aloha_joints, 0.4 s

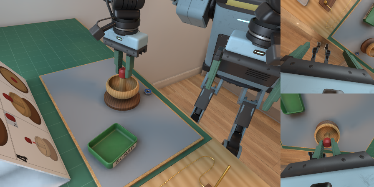R joints -30 126 63 105 106 -84 -130, 500 -306 112, 1 0 -100, -7 -100 0, 25. L joints 136 9 -87 82 -75 97 -106, 501 -10 176, 0 0 -100, 0 -100 0, 110. Torso joints 367. Base. Camera 908 -41 426, -70 -35 -63, -51 86 9
[2.371, 0.157, -1.526, 1.431, -1.310, 1.694, -1.844, 1.00, -0.519, 2.194, 1.100, 1.836, 1.849, -1.462, -2.270, 0.22, 0.367, 0.000, 0.000, 0.000]

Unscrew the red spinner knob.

[2.371, 0.157, -1.525, 1.431, -1.310, 1.694, -1.844, 1.00, -0.521, 2.197, 1.095, 1.836, 1.846, -1.461, -2.258, 0.32, 0.367, 0.000, 0.000, 0.000]
